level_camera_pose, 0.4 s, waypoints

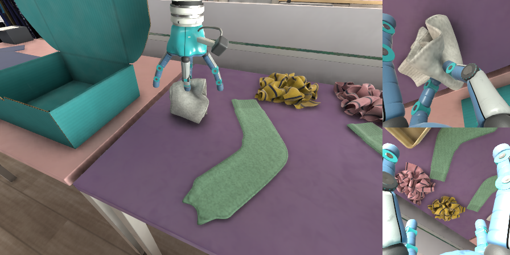R 469 -83 159, 0 100 0, -93 0 37, 126, tips 0 -73 123, 72 0 123, 0 72 123, -72 0 123. L -8 188 358, -1 100 0, -9 0 -100, 2, tips 0 3 123, 76 0 122, 0 -12 123, -75 0 122. Base. Head 22 42. Camera 1091, 0 67 74, 100 0 0
R617479290500600500407500537126t500500500i500500500m500500500r500500500 L498547339499600500491500400002t500500500i500500500m500500500r500500500 B500500500 E500500

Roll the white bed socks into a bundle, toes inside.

L498549346499600496502496400000t500476481m500535472
